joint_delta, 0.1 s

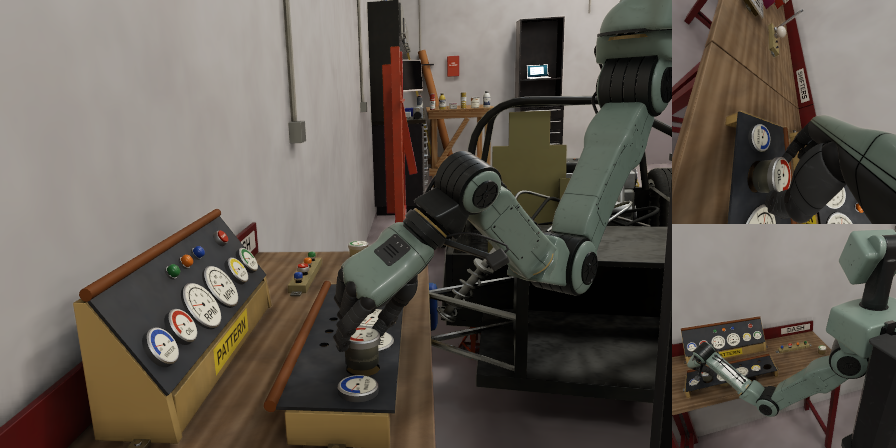R joints -45 38 91 -25 -90 -15, 635 419 107, 32 -35 -88, 75 66 0, 31, tips 20 22 148, 20 90 150, 8 54 76, -13 51 67. Torso joints 571. Base. Camera 629 1192 450, 5 -97 -23, -100 -3 -5

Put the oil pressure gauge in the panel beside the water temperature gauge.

R499498501500501501485t501517497i502483497m500499501r500499501 B500500500
